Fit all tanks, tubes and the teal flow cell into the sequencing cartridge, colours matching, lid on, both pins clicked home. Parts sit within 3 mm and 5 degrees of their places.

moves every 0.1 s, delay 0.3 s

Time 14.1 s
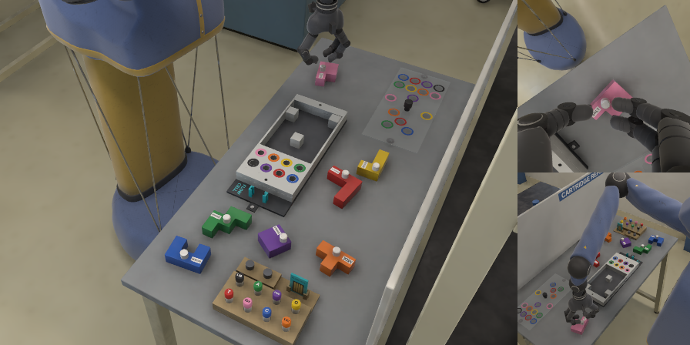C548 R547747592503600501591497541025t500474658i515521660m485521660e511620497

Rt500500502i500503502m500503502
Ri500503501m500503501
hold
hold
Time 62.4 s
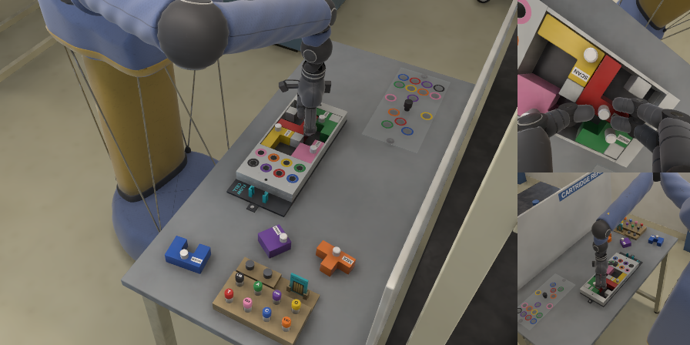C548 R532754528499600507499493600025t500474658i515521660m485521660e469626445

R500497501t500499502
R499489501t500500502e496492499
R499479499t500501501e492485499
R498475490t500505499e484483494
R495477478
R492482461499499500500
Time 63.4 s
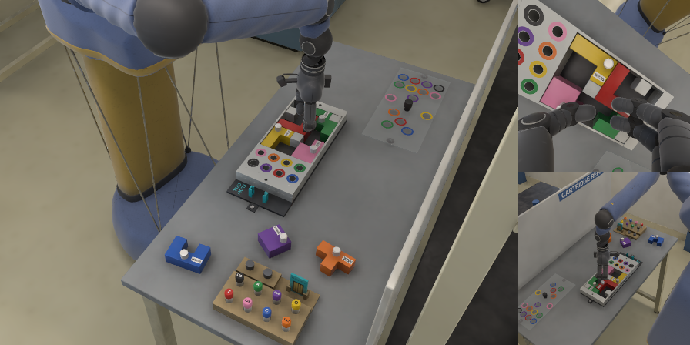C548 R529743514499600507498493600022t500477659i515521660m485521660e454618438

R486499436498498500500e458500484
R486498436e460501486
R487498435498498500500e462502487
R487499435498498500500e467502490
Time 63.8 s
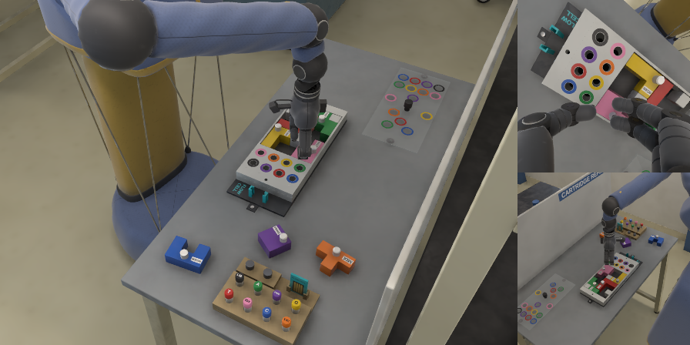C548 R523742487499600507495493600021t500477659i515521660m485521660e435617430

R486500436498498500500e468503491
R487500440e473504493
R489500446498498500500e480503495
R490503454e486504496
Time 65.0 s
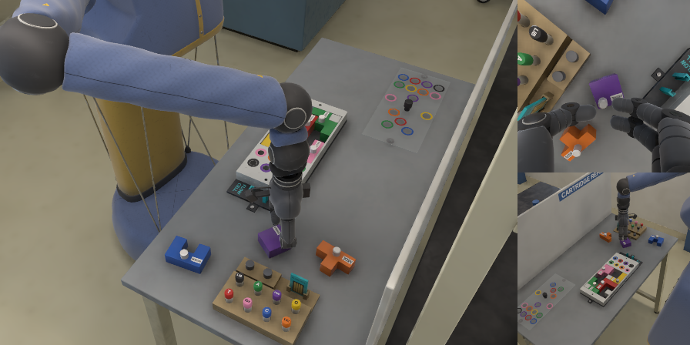C548 R512747430500600504490496599021t500477659i515521660m485521660e411621423

hold
hold
R500505501500500501500
R501512500
R501516499
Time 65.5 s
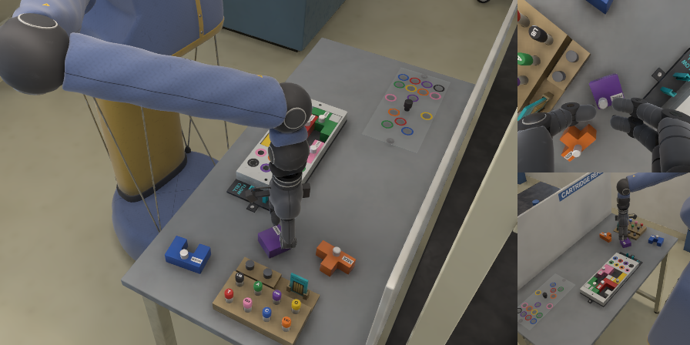C548 R512747431500600503490497599021t500477659i515521660m485521660e411621423

R500516500
R500512501
R500508502
hold
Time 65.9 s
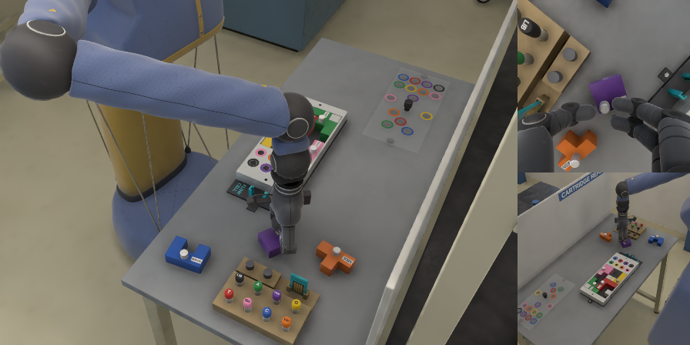C548 R512754430499600504490496599021t500477659i515521660m485521660e413624422

R500500502
Re503499501
hold
hold
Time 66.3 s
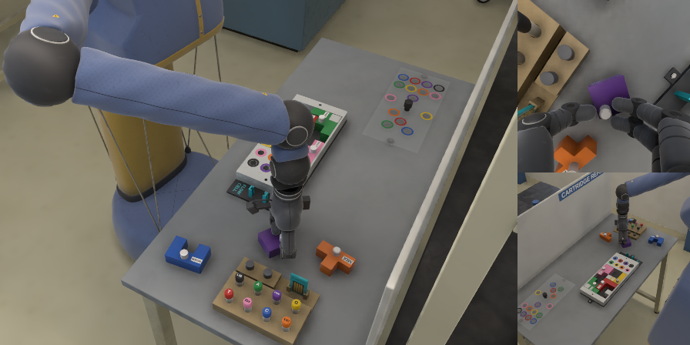C548 R512757430499600504490496599021t500477658i515521660m485521660e414626422

Rt500503500i500496500m500496500
Rt500504500i500495500m500495500
Ri500495500m500495500
Rt500503500i500495500m500495500
Rt500503500i500495500m500495500
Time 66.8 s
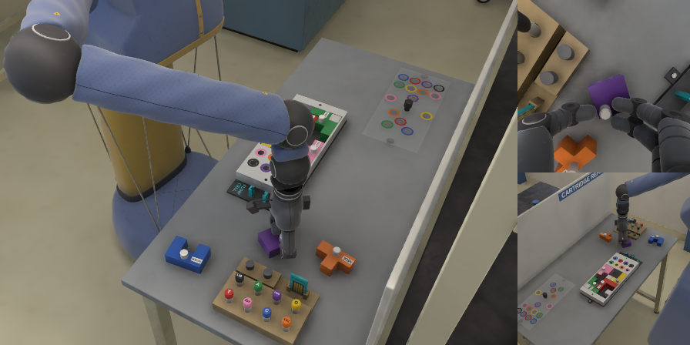C548 R512757430499600503490496599018t500479658i515520660m485520660e414625422

Rt500503500i500495500m500495500
Rt500499500i500495500m500495500
Rt500499500i500499500m500499500
Rt500502498i500498498m500498498
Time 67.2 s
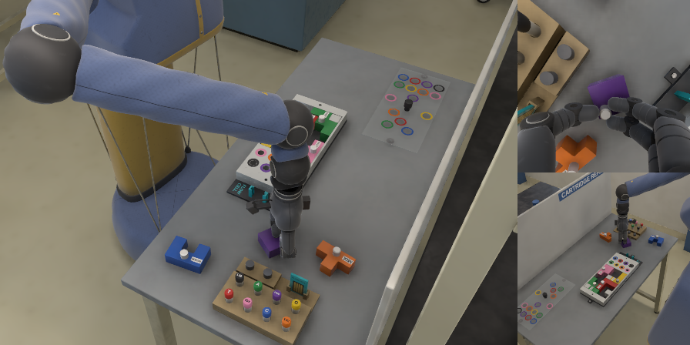C548 R512757430499600503490496599009t500483658i515514660m485514660e414625422

Rt500507496i500497497m500497497
R499496501t500509496i500495497m500494497
R500486501
R500474502i500494497
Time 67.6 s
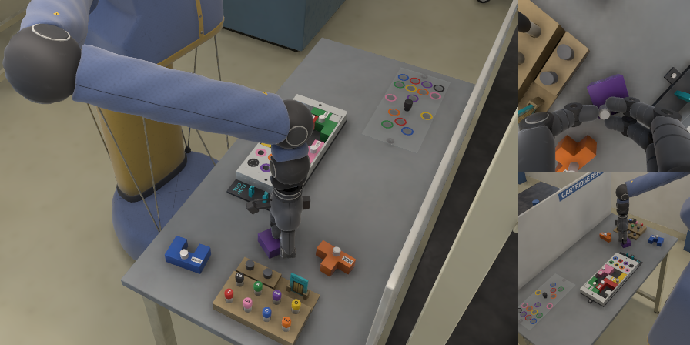C548 R512757430499600504490496599006t500483658i515512659m485512660e414625422

R500465502t500507497m500493497
R500461503
R500466509500503501500e498485504
R502473519500507500500e500487504
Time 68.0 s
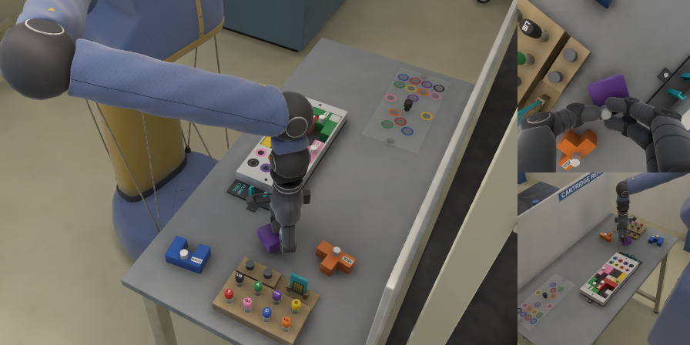C548 R512750430499600504490496599004t500485657i515511659m485512660e413623422

R503482536500514500500
R503487550500519501500
R503493559500523501500
R505496563500525500500e517503502
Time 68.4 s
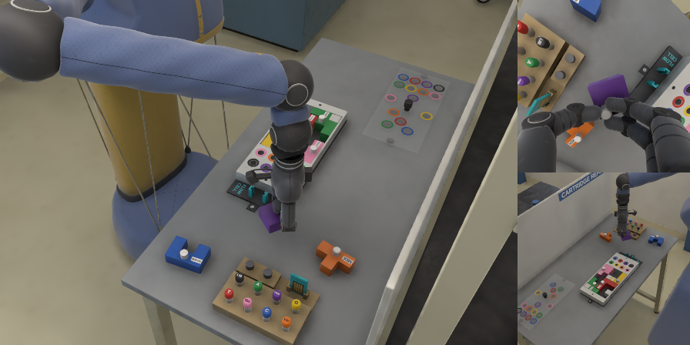C548 R513736438500600503501497600004t500485657i515511659m485511660e410615424

R504498565500525500500e522501504
R504498565501525500500e525502505
R504500564501525500500e527504505
R504502561501524500500e529505506
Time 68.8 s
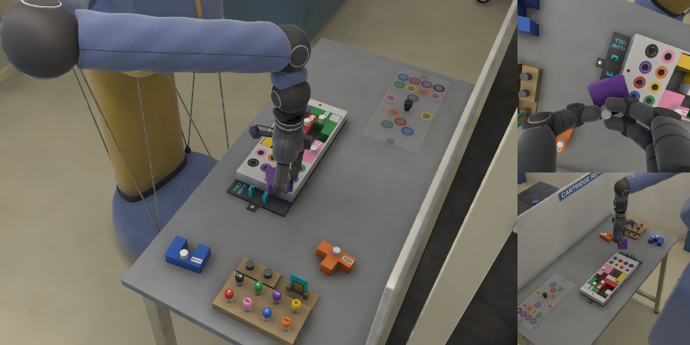C548 R515735464501600502536498593004t500485657i515511659m485511660e418615426

R504504556502522500500e529506507
R503506550502520500500
R502511538501515500500
R501516526501510500500
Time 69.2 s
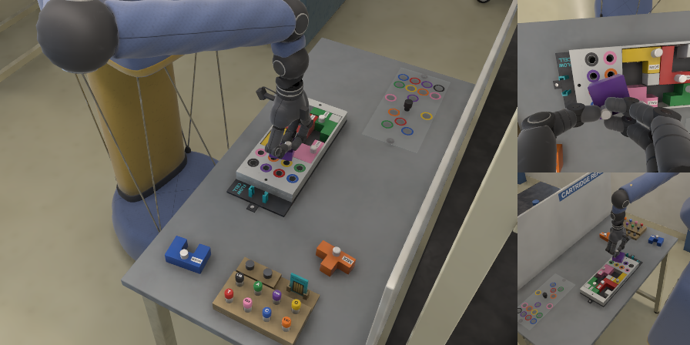C548 R516736489502600502566497575004t500485657i515511659m485511660e431615429

R501516513501505500500
R500513505
R500506501
hold
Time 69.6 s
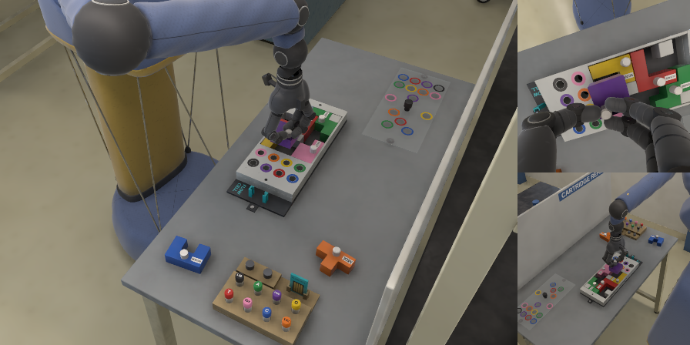C548 R517742501502600502578497563004t500485657i515511659m485511660e440620431

hold
hold
hold
Ri500494498m500492496
hold
